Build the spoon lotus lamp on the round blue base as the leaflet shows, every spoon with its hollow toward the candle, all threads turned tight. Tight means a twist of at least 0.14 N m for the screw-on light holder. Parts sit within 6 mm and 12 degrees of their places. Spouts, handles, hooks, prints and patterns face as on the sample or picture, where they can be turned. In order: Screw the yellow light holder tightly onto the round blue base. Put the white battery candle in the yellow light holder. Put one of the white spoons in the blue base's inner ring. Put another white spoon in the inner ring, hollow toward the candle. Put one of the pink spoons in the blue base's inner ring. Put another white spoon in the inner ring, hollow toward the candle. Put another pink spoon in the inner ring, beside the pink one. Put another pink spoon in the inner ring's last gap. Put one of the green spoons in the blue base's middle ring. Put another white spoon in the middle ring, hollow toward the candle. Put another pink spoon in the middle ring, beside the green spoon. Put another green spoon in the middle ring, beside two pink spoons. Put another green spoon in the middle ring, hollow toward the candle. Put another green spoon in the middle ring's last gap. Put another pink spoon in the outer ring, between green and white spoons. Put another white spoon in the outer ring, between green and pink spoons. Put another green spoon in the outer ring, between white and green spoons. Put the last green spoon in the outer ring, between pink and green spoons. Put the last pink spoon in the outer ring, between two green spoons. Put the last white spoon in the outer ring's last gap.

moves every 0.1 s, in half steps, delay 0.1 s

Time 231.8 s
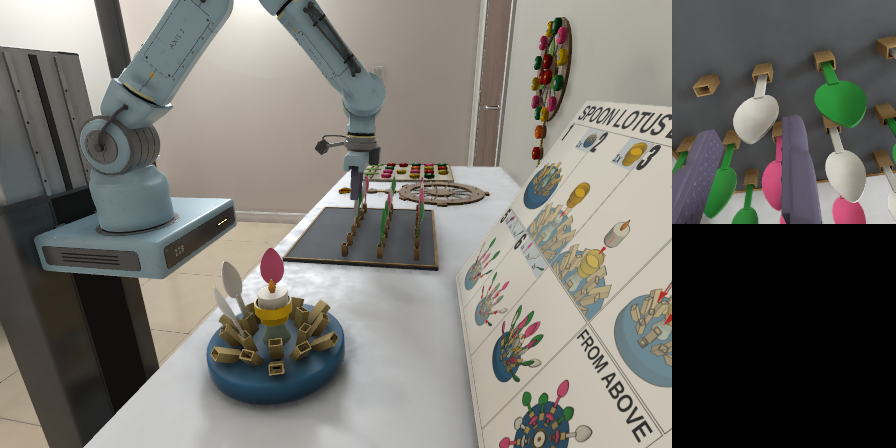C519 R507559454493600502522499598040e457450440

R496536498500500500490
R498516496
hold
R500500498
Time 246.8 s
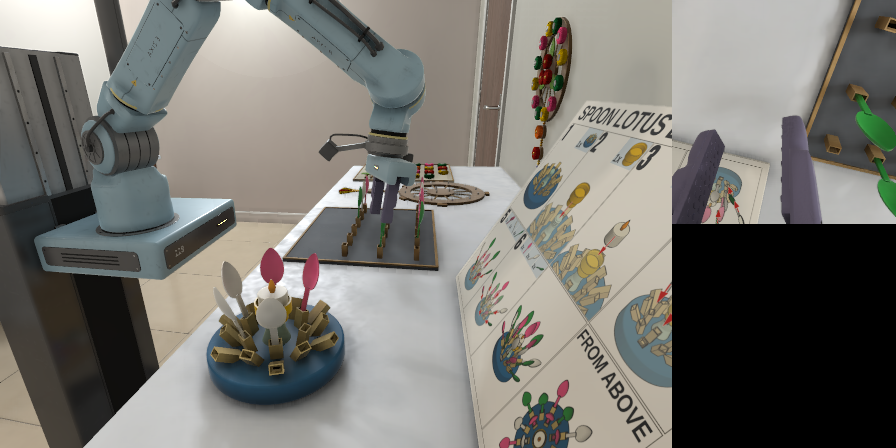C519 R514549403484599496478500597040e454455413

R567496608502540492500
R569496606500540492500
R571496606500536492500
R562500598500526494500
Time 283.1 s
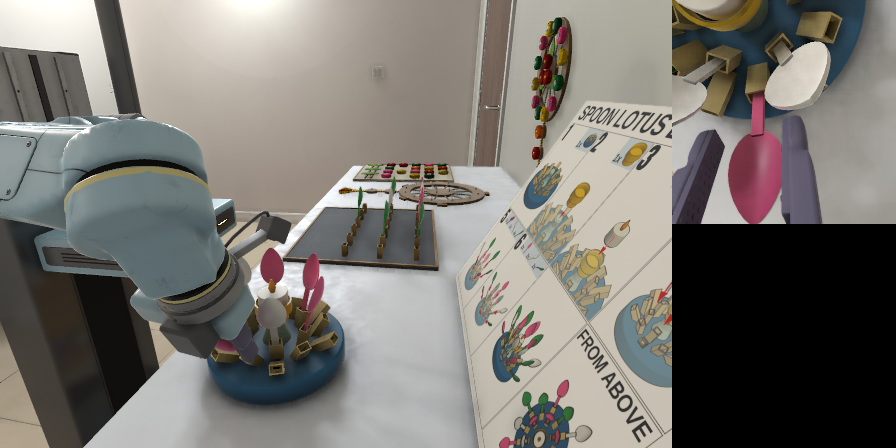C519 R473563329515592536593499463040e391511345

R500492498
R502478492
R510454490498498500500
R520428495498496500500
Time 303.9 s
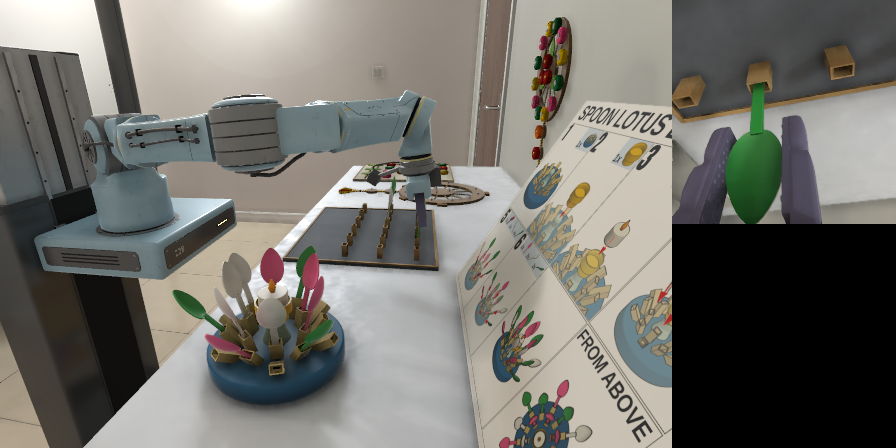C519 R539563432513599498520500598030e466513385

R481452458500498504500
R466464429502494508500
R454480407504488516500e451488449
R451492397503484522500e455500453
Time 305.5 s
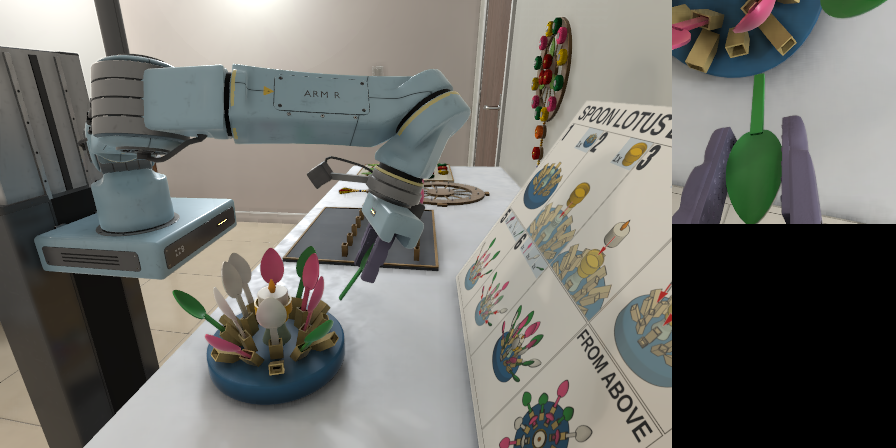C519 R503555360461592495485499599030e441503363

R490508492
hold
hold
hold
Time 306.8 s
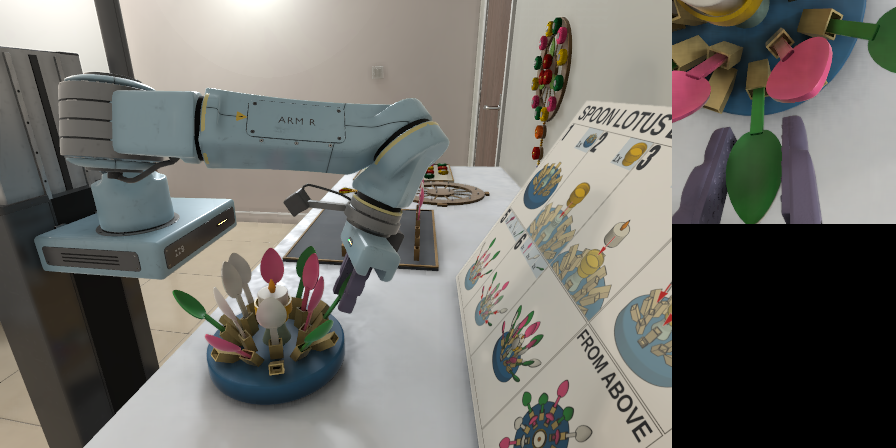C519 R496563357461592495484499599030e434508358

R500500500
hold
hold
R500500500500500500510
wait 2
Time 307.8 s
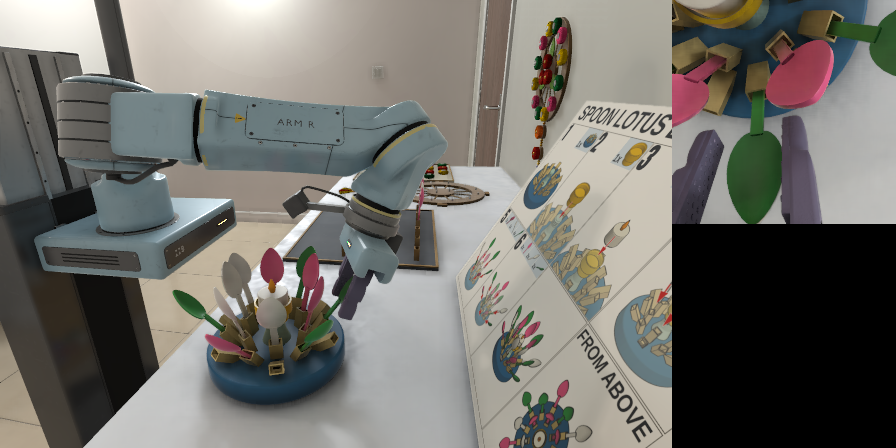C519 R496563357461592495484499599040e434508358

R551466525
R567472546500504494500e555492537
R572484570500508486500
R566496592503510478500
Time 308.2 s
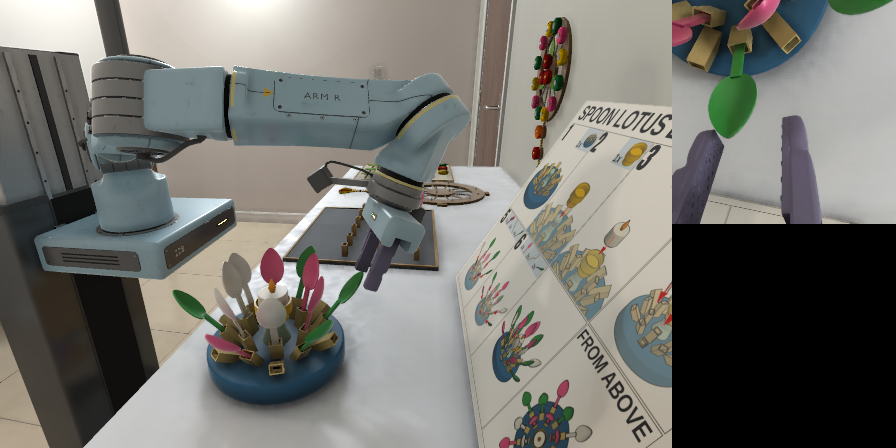C519 R508555365465593496486499599040e445504366

R557500609503512470500
R547498619503514466500e506514502
R543496623503516464500e506514502
R541498625501516464500e514514508
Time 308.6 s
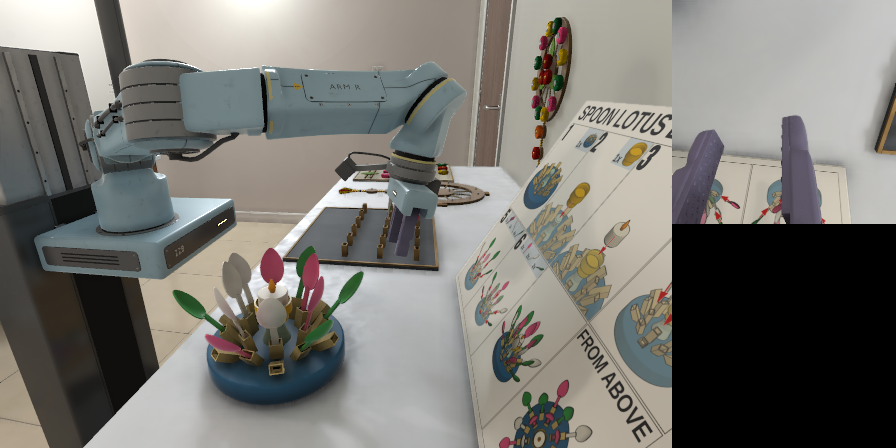C519 R518555385482598499494500600040e448505367

R537496625501516464500e520508514
R535494625499516464500e525504521
R535492621499514464500e533500529
R535492623497514464500e541498539
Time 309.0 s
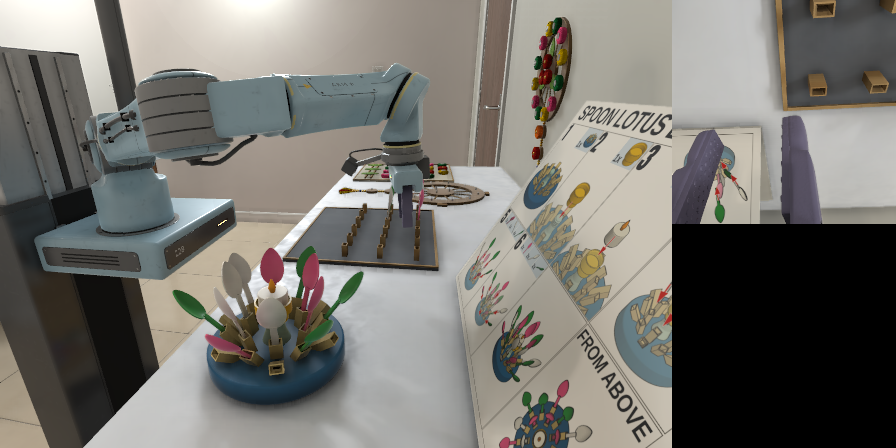C519 R527554412509600499506500600040e452506371

R533492623497516466500e547492549
R533492623497514468500e552484561
R533492621495512472500e556480573
R529496611497510480500e554488575
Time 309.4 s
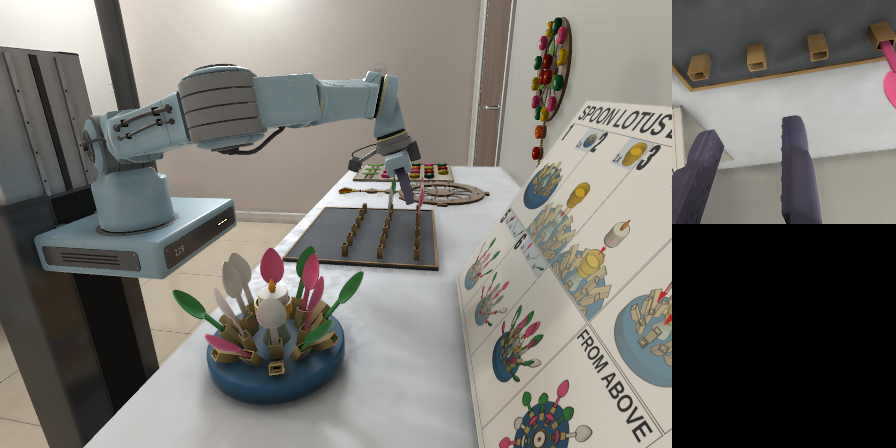C519 R534553438533594494517500599040e462504381

R526500595498506488500e548494573
R520506567e535500555
R517512542e523508537
R510510518
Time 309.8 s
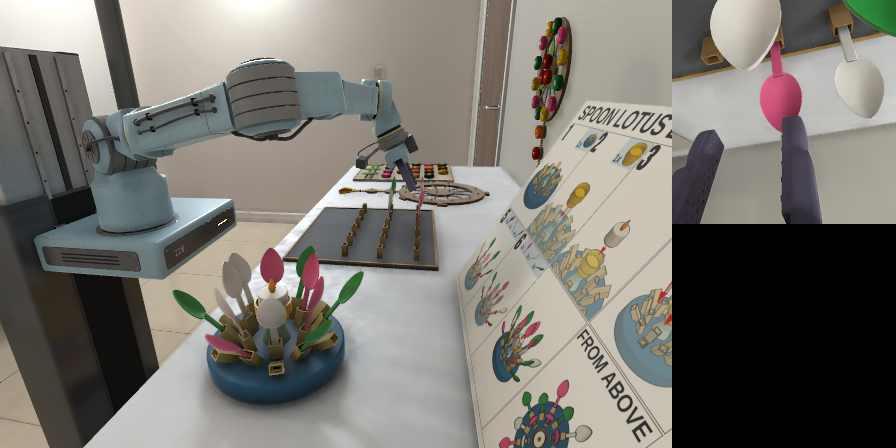C519 R540552459542590490521500598040e472503396

R504504506
R500500502
hold
hold
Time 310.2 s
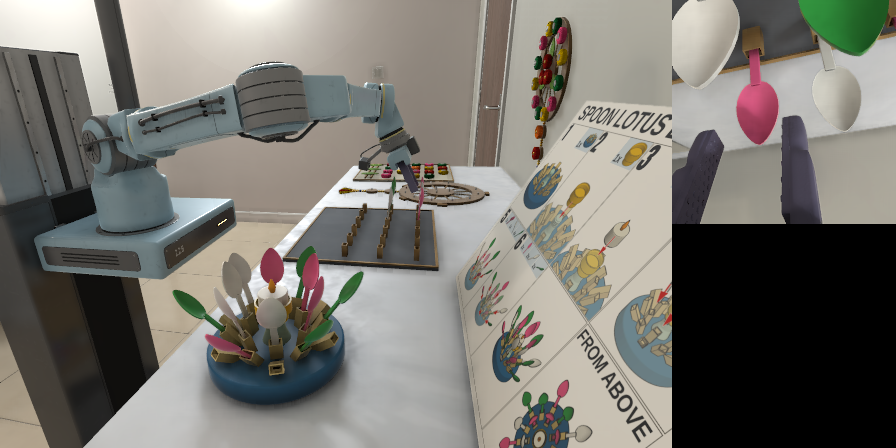C519 R541554462542590491521500598040e474504399

R504508498500498500500
R510518496502498500500
R518536494502498500500
R522548495e508546502
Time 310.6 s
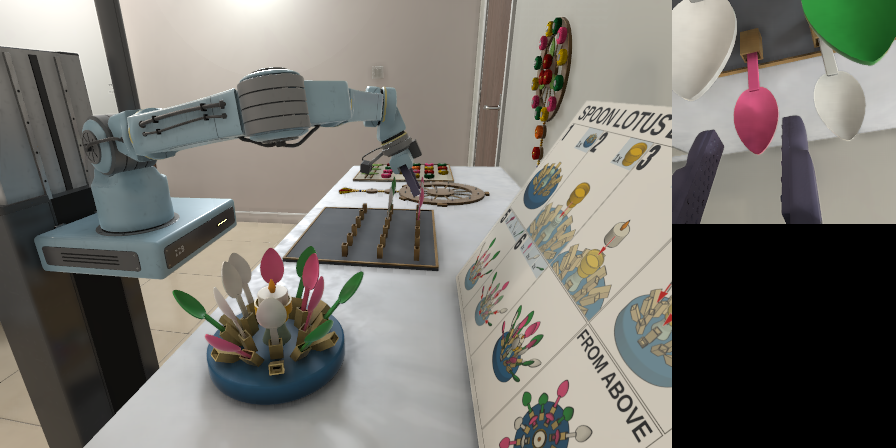C519 R543557461542590492520499598040e474505398

R518542494
R510526494500500500490
R504510494
R502504494
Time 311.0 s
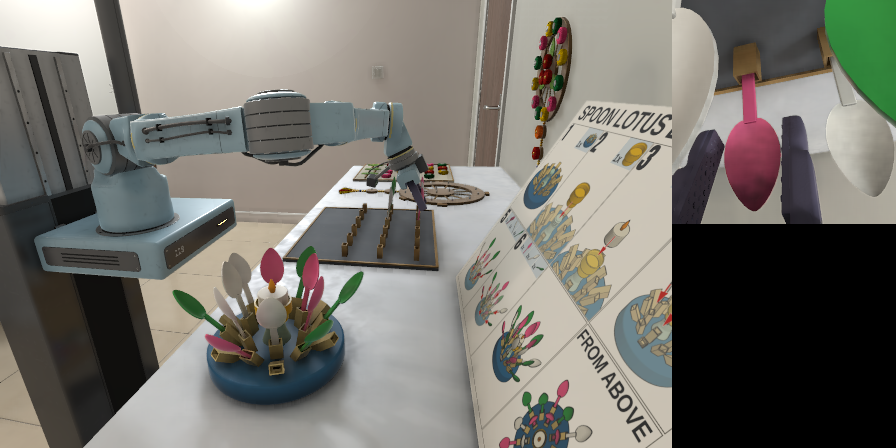C519 R546564460542590492520499598037e475513399

hold
hold
hold
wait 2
R500484500
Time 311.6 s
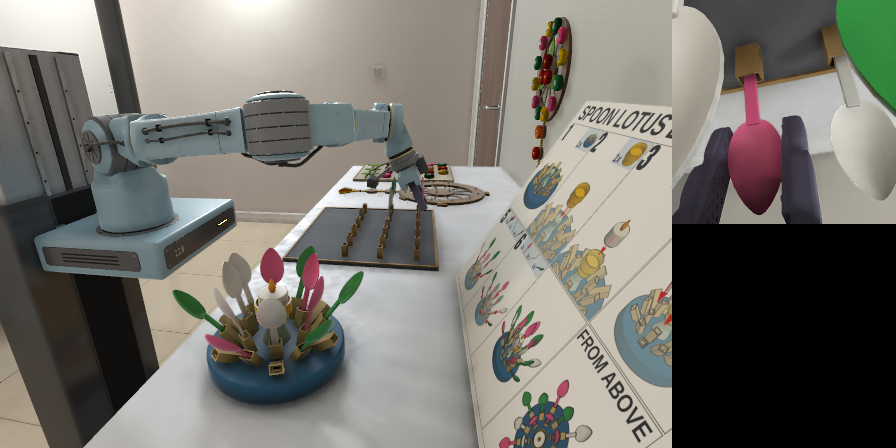C519 R546564459542590492520499598031e475513398

R500466498
R494450496e492468494
R480446490500502500500e486464486
R449452475500512500500e471446467
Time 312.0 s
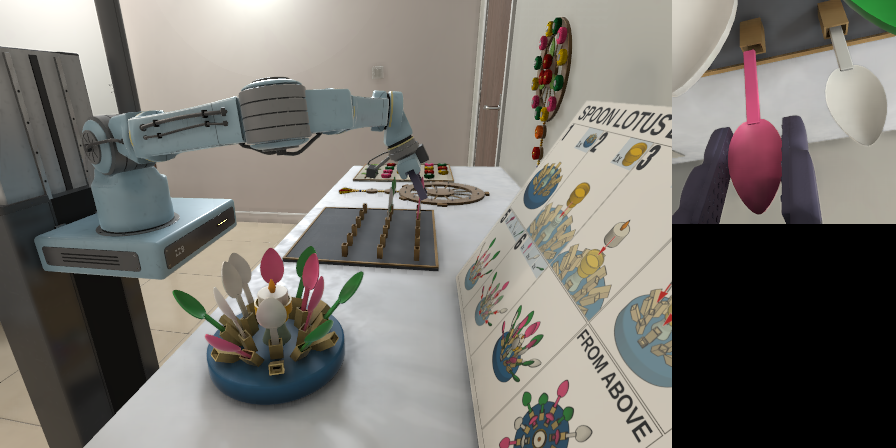C519 R545556459542590492520499598031e474509398

R417460458500524502500e457428457
R407474440504548506500e451418461
R410486426506572512500e449410473
R420496414510584516500e449418477
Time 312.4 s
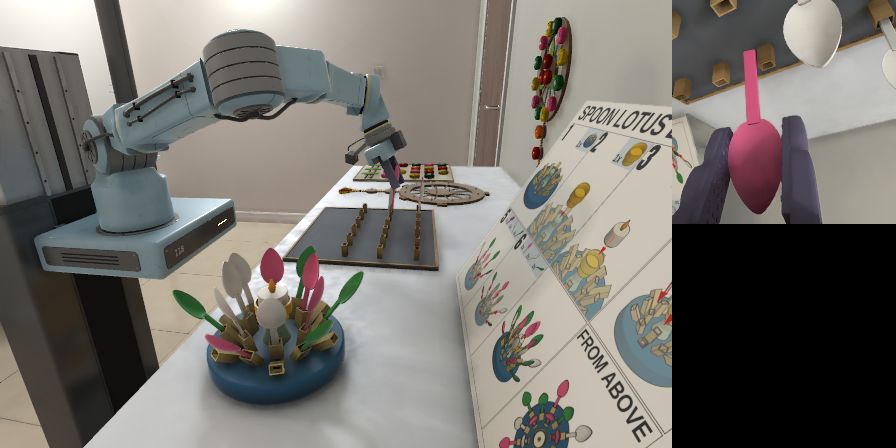C519 R528549448537591483545498589031e466494390

R428500408516590518500e445434471
R430504400520592516500e437450458
R430506402522588515500e429462450
R426510402524586511500e417470440
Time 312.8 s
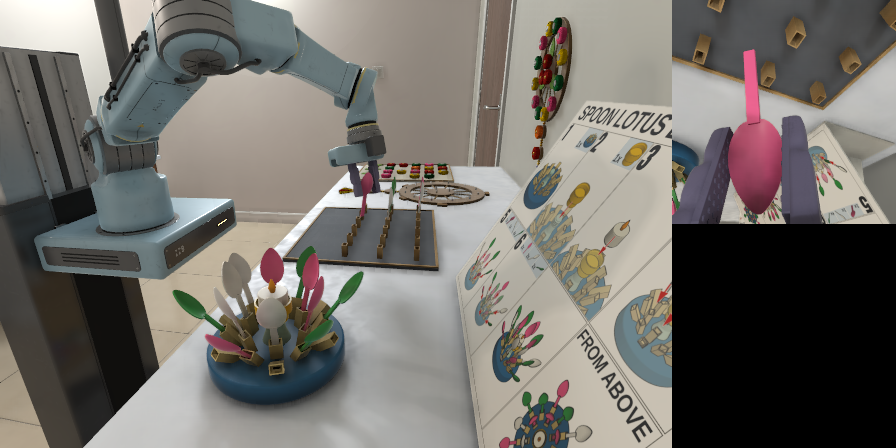C519 R513549429512597478590498543031e454480384

R422510404526586505500e408478436
R418510406526586501500e396482433
R418512412524582499500e388488437
R416512418522582495500e379490445
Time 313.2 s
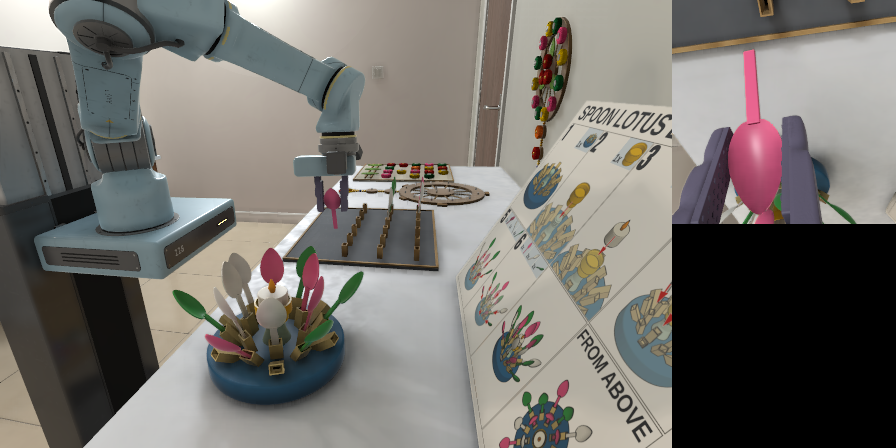C519 R496551408500600494598498480031e434474370

R414512422522582491500e369490453
R410514426520584485500e359488460
R410516432518584482500e359488474
R410514438514586480500e360482490
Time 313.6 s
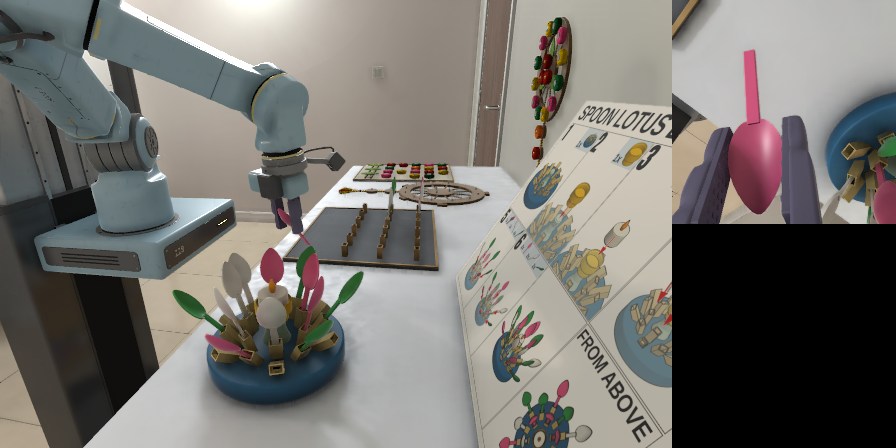C519 R477554392510599507567498426031e406472360

R411514442511586478500e368478507
R419516452509580476500e387474519
R431514458505574478500e417460534
R433514456501570480500e437454540
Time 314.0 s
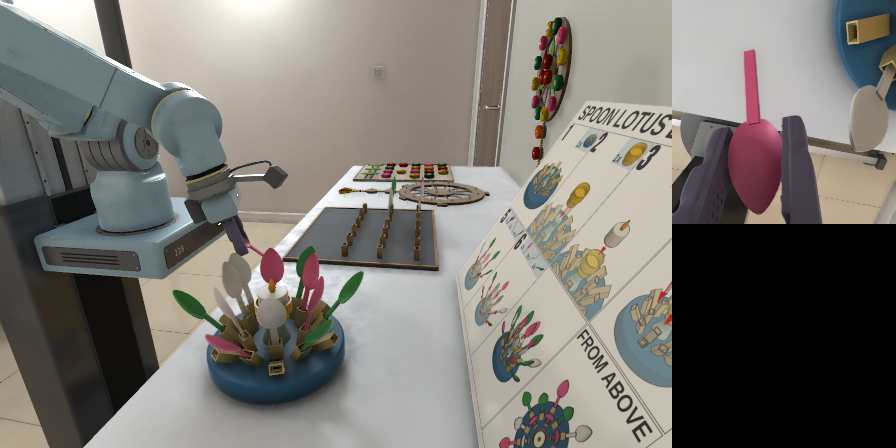C519 R458558380530595502511499401031e378467361

R431514446499564480500e431478528
R436512432496556482500e422508512
R452510425498536488500e434520504
R474508431498516496500e460516501
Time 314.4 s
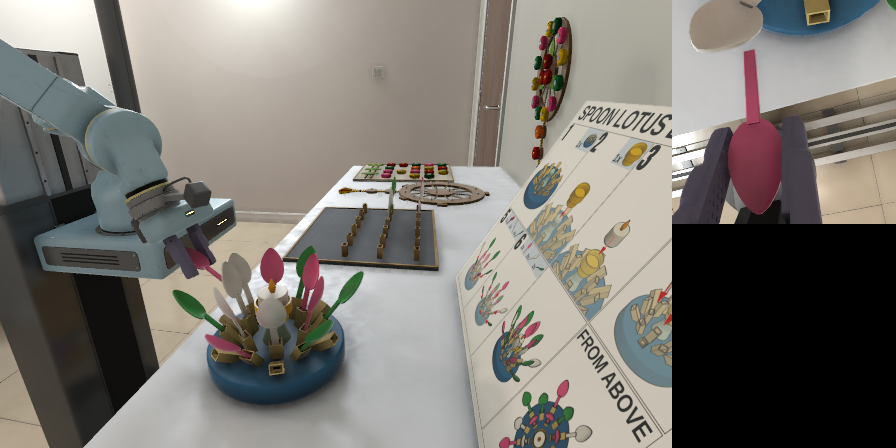C519 R444560367540591485467499406031e362463367

R491508452
R503508472
R504504488
hold
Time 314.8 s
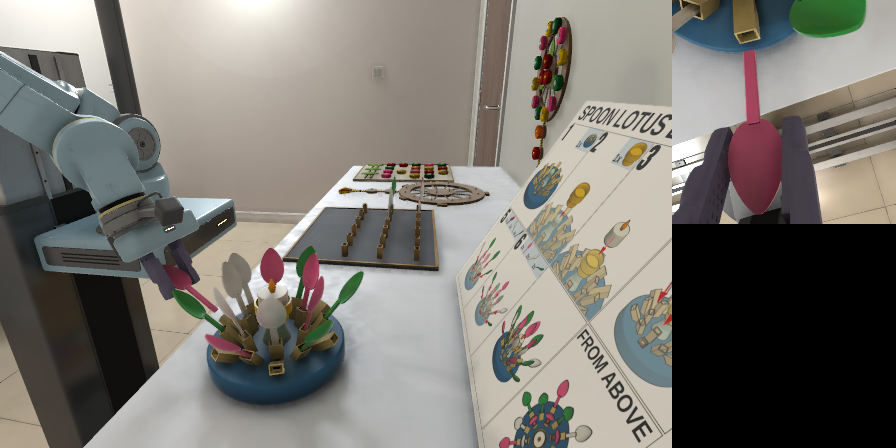C519 R442562358540590483463499407031e357466366

hold
R504500500
R510502498
R516508494
R520514493
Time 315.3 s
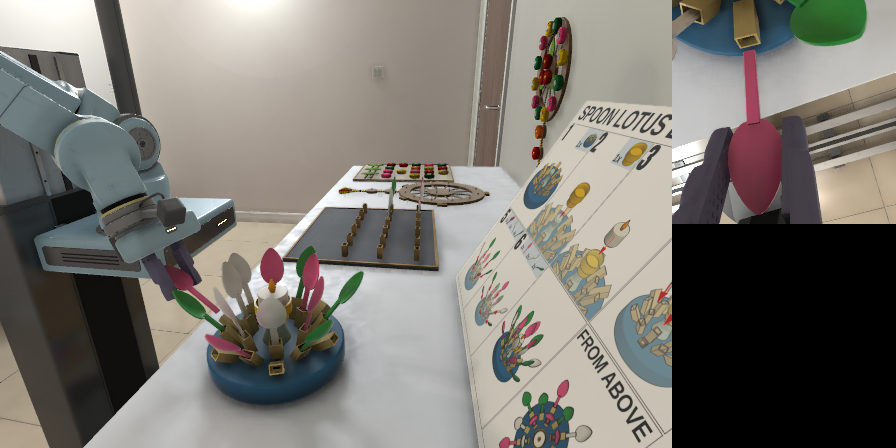C519 R443562358540590483463499407031e358466366

R522516493
R522516493
R516512494
R510506496e502514490
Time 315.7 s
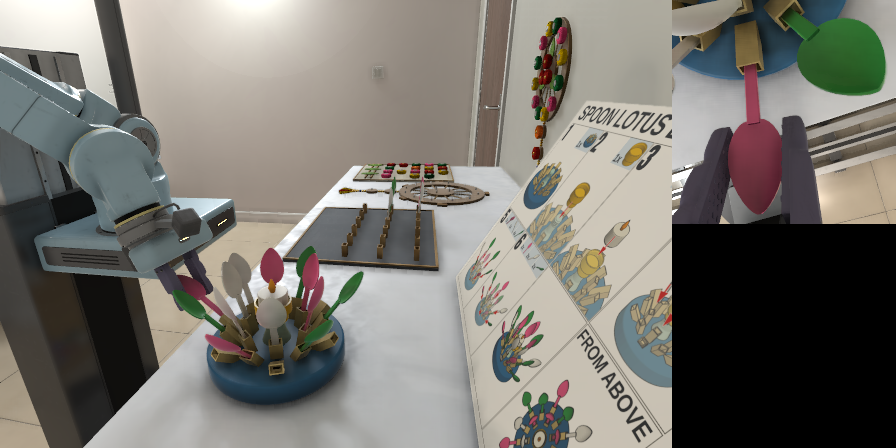C519 R448565356540590483463499407031e363469362

Re496512494
hold
hold
R500500500500500498509
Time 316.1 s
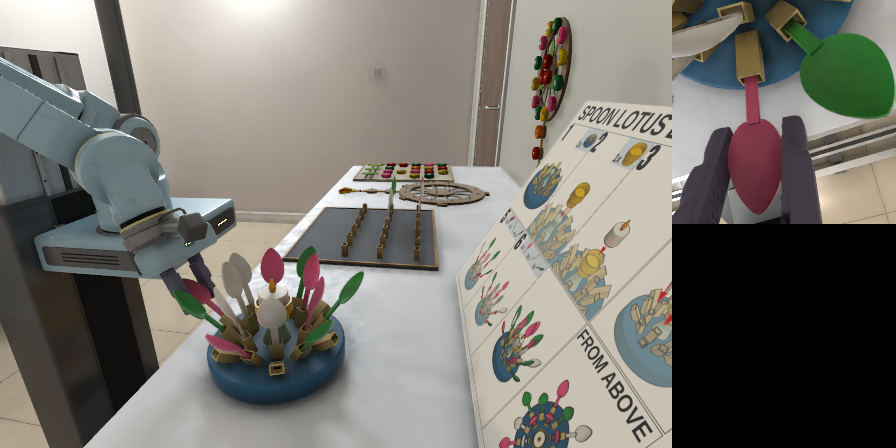C519 R449566356540590483463499407031e363472361

hold
hold
hold
R498498500
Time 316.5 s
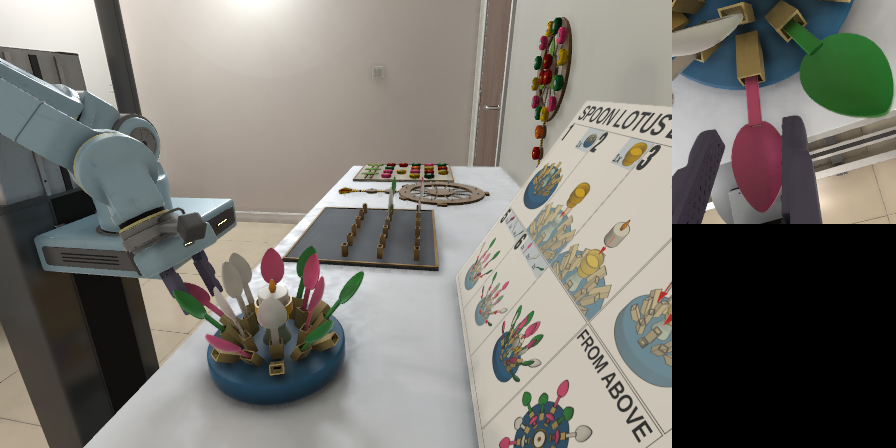C519 R449566356541590483463499407040e363472361

R492488500
R486472502
R486448518500498502500
R491434536500492504500e497426554
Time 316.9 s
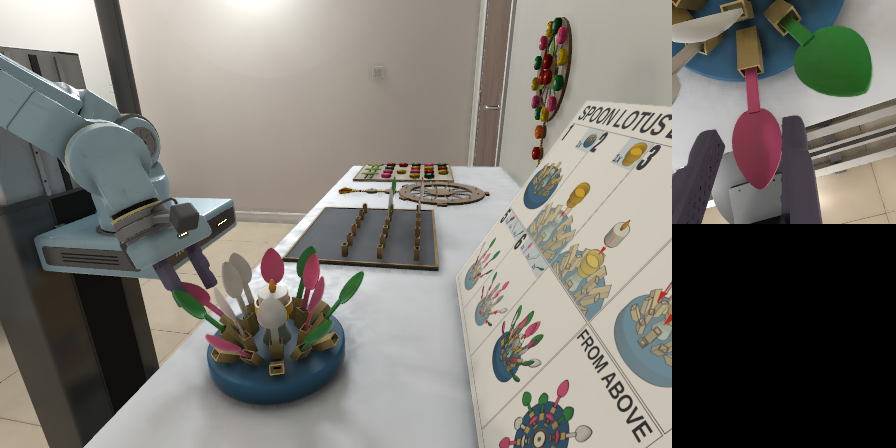C519 R447562356541590483464499407040e361468363

R505438548502482504500e505440546
R521454557504470508500e513464526
R544472569502450514500e532498493
R562484580502432518500e553526465
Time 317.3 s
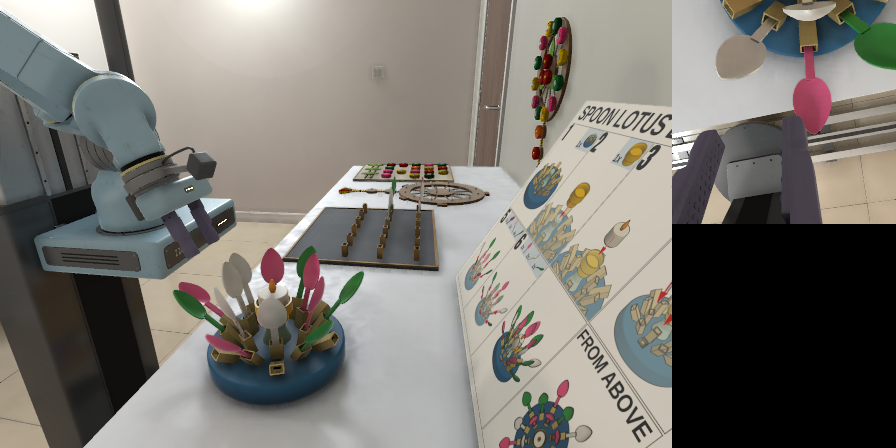C519 R451549370537593493487498401040e365456371

R568492582499420522500e577538454
R568498582497414524500e599538456
R568502582493412524500e617534467
R566504578490414520500e625528481
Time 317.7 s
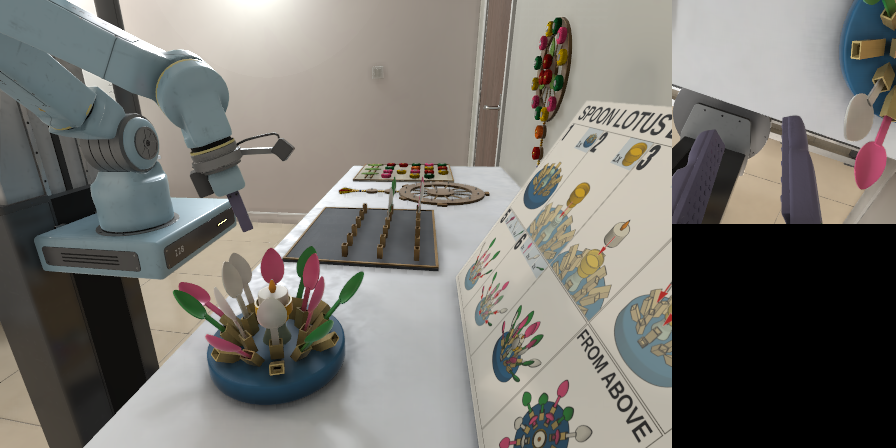C519 R464548385522597509540499408040e378462364

R566504580486414518500e632522497
R566506580482416516500e634520511
R564506580480416513500e631518523
R562506580480416509500e625516533
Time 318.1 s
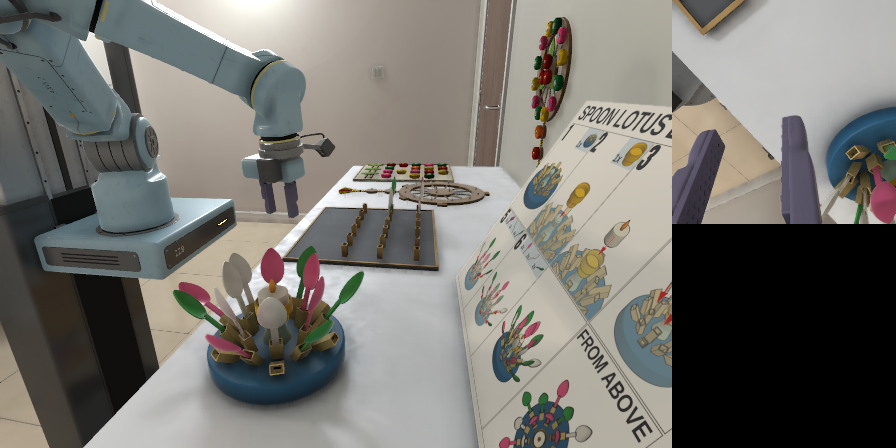C519 R478549402504600505587499451040e406467363

R562506582478416505500e619516541
R560506582476416501500e611520547
R560506584476414497500e601522549
R558506581478414493500e589526548
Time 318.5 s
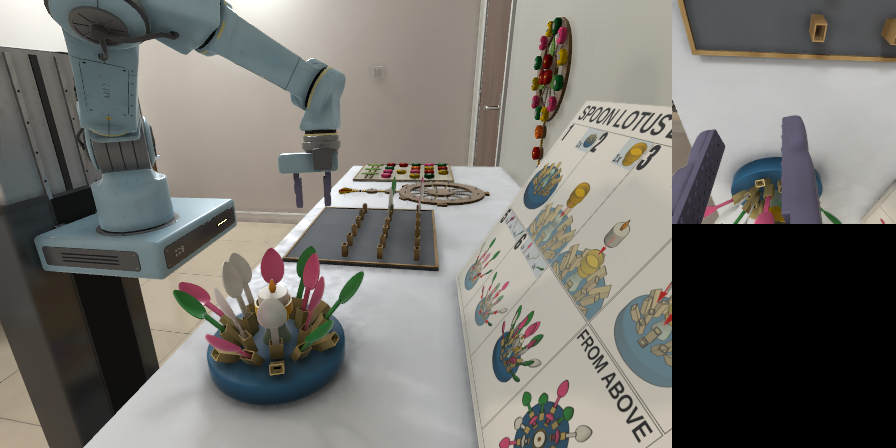C519 R493551422503599487598500522040e437473374

R556504583478414489500e579532544
R556504583480414486500e571538540
R556502585482412484500e563548532
R558502587484414482500e559558527
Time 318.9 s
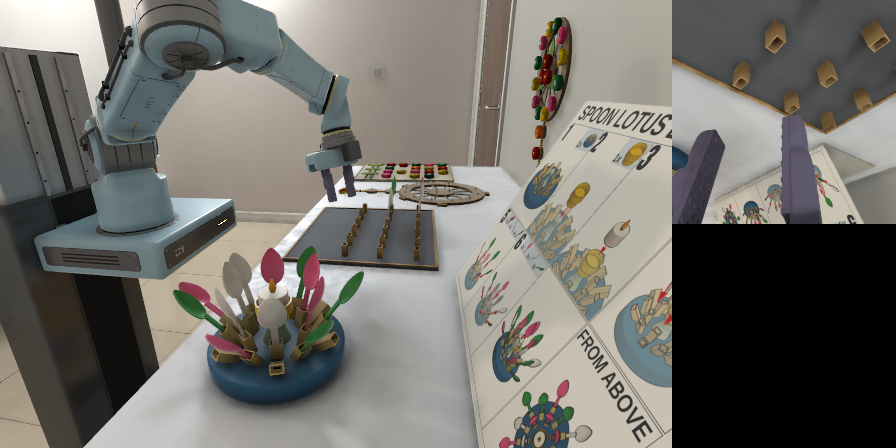C519 R504552438520596481570499571040e450478381

R560500592488426482500e557560529
R562498592494440484500e555554537
R558502581498462488500e549540543
R550506563500484494500e543530545
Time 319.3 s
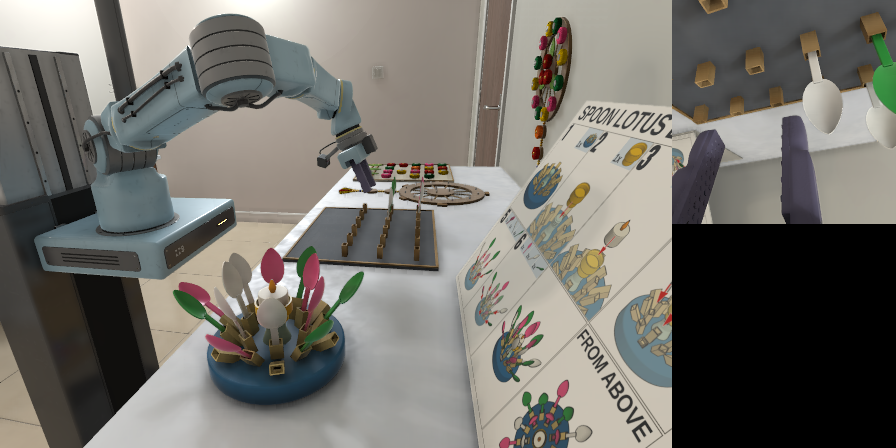C519 R517552458540591489525500597040e463490388

R537510539e529524531
R522514517
R510510504
hold
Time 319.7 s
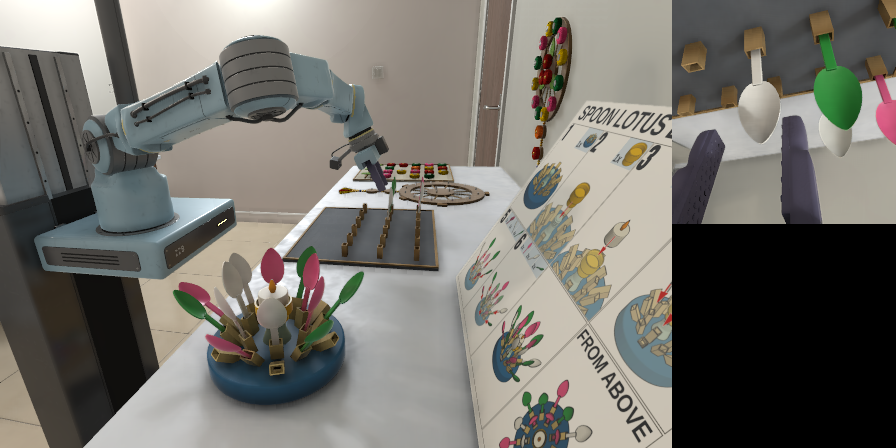C519 R524554465541591491521500598040e470496395

hold
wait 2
R502508498500498498500
R508518496
R516534494
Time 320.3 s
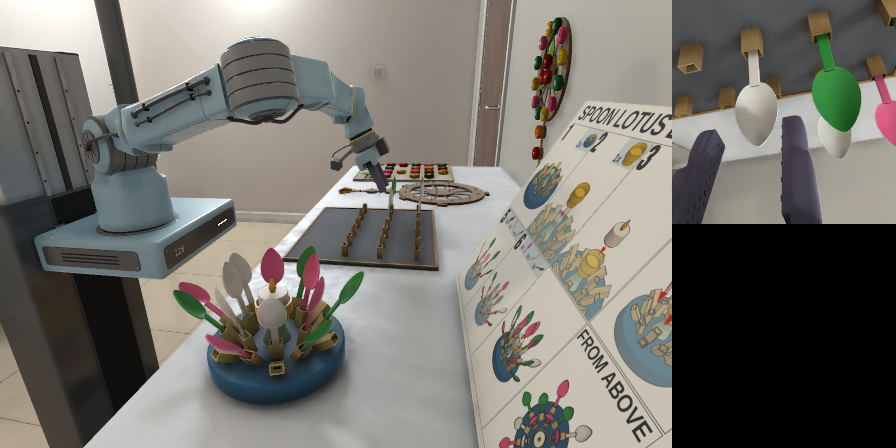C519 R524555465542590491521500598040e470497395

R522546495e512542502
R518540494498500500500e510542500
R510526494498500500491e504524498
R504510494
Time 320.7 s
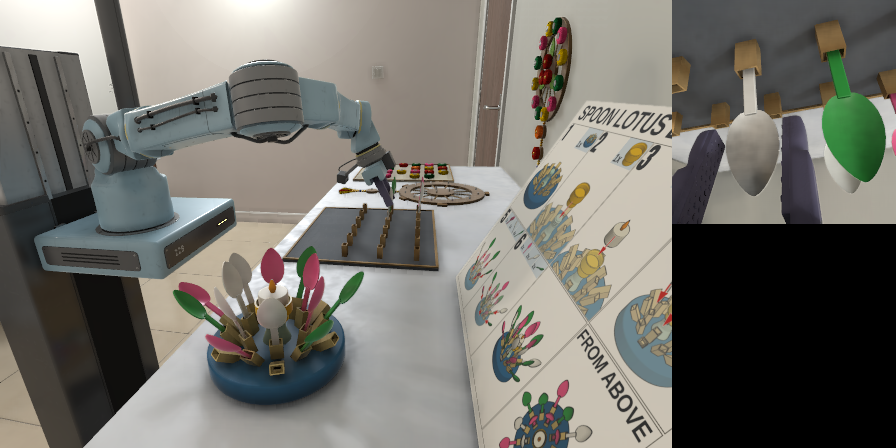C519 R528563464542590491521500598040e472505395

hold
hold
R498500498
hold
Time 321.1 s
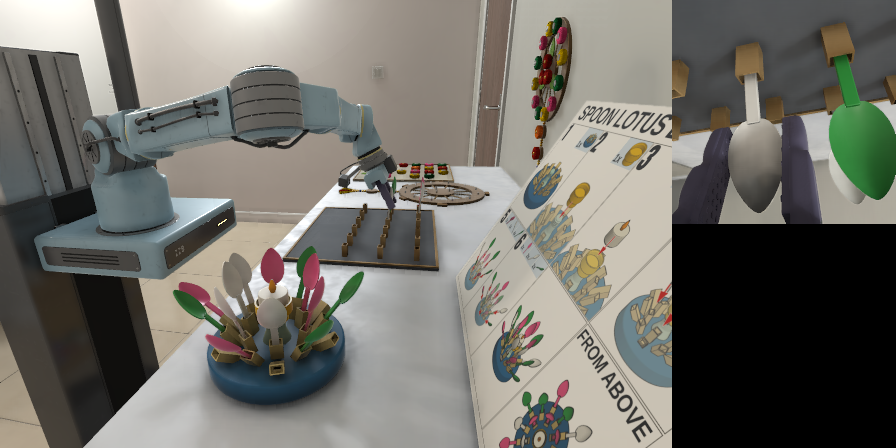C519 R529564463542590491521500598031e472505395

hold
R502484500
R502468498
R498456494e490472494
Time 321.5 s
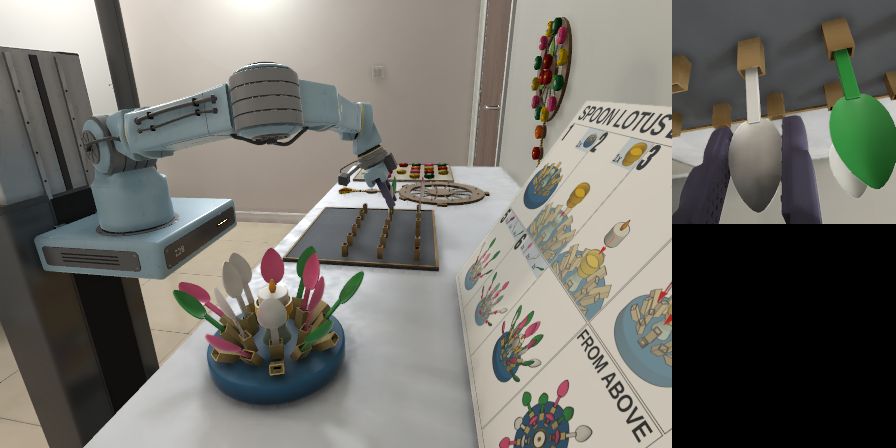C519 R529562463542590491521500598031e472504395

R490452482e482470484
R473450455502504502500e463460461
R454452427502510504500e443450443
R440454404502524508500e430442436
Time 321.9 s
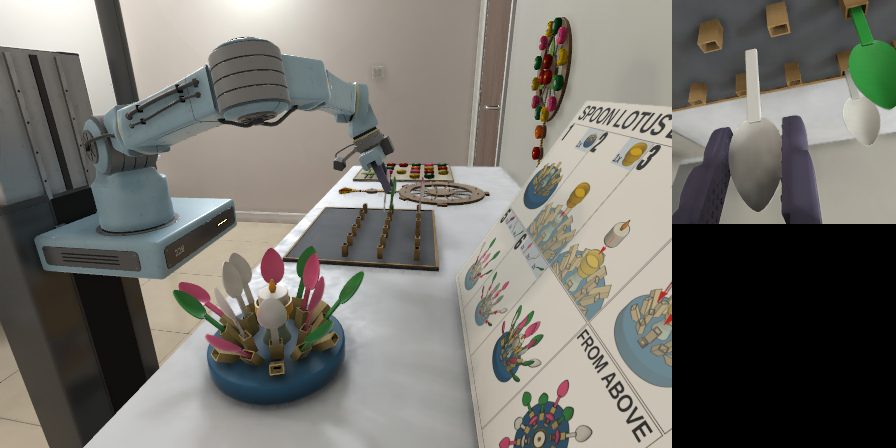C519 R525552456541591490523500597031e467497391

R439460394506538514500e421438440
R439466386510550518500e417436448
R441470382511560522500e415438454
R443474385513562522500e417450458
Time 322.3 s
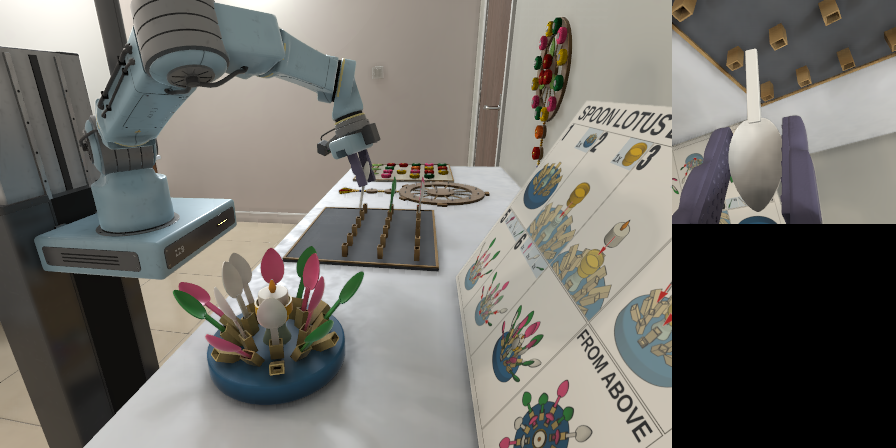C519 R511543433528595484551499586031e450484378

R443478385517562520500e413462458
R441482382520562516500e407472456
R441486384520560514500e407480458
R441488388520558512500e407486462
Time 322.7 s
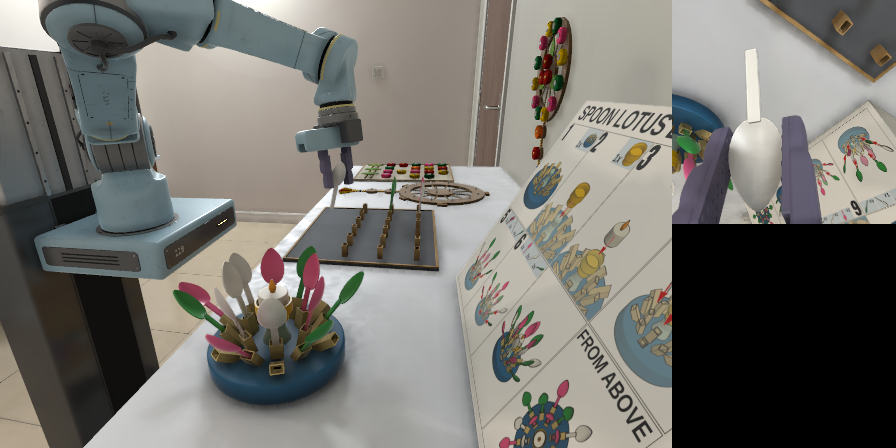C519 R499539408508599489584499554031e431475368

R439488388520556510500e405494464
R439490388522556507500e403500466
R437494390522554505500e403504470
R435496392522554503500e403508474
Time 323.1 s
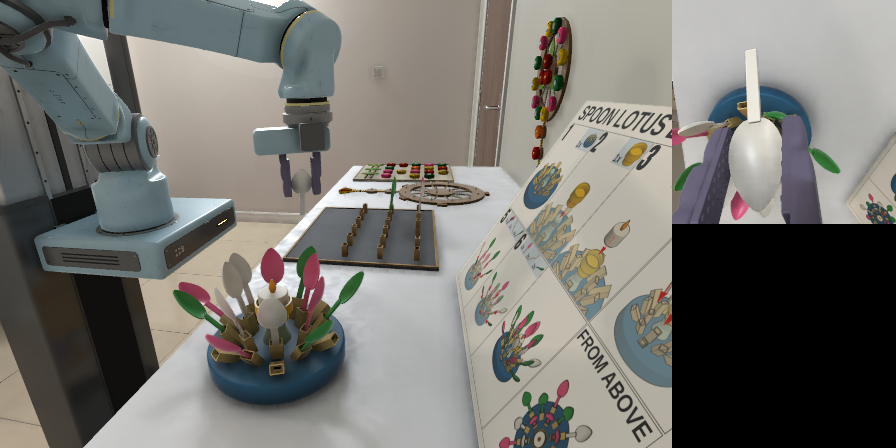C519 R484536381500600506600500509031e405473359

R435498396522554501500e404512480
R431500394522556497500e402518482
R431504396522556495500e402520486
R429508396522558493500e402524490
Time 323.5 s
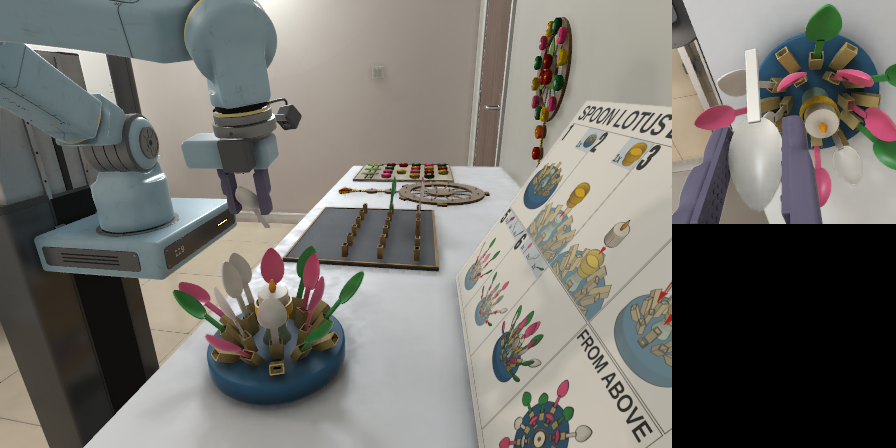C519 R471536361506598520596499472031e389476356

R430512400520556491500e408530494
R429522398518556488500e410540494
R436534404514550488500e422548494
R454554419510538490500
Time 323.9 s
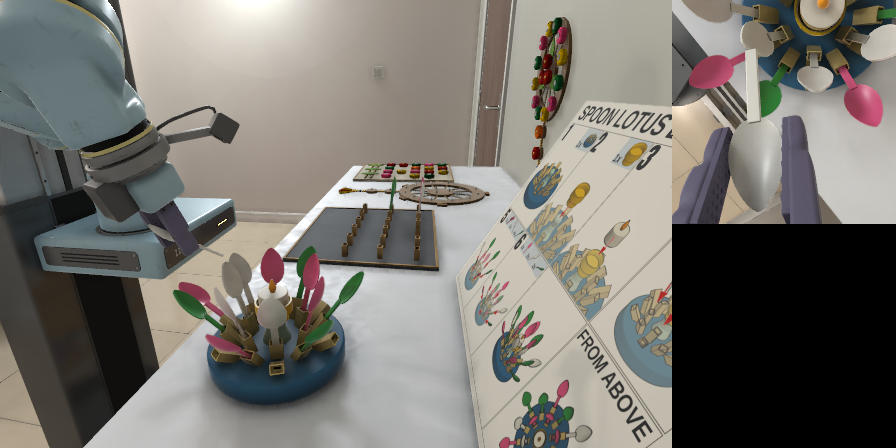C519 R455540339524593528576500435031e369483354

R472572433508528492500
R493580454504516494500
R505578470500508498500
R510560486
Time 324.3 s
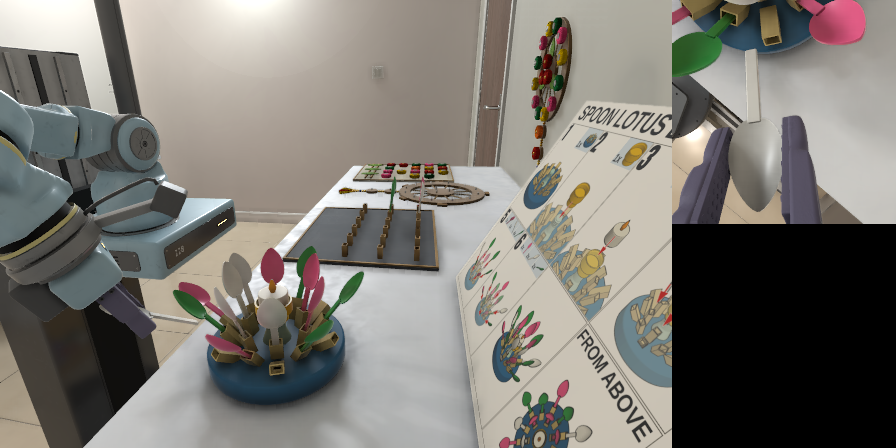C519 R450555326534590528563500423031e362495351

R510536496
R508514500
R504504500500500500500
hold
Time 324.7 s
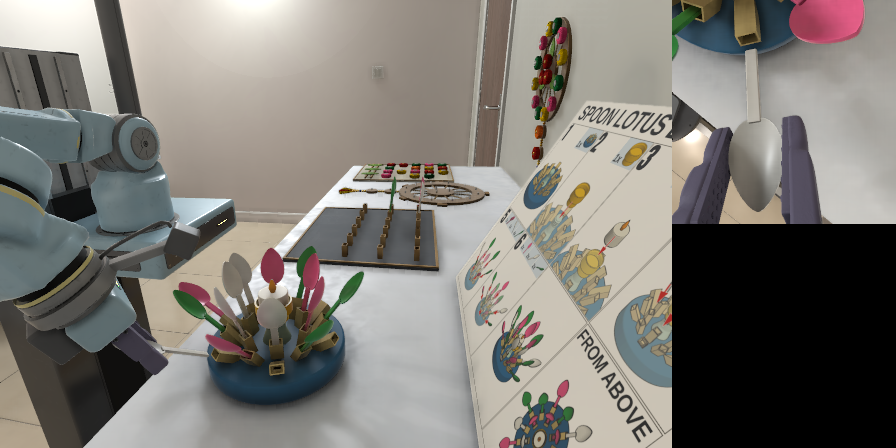C519 R452562325534590527563499422031e364501349

hold
R502500504
R504502508
R510508510
R516512512
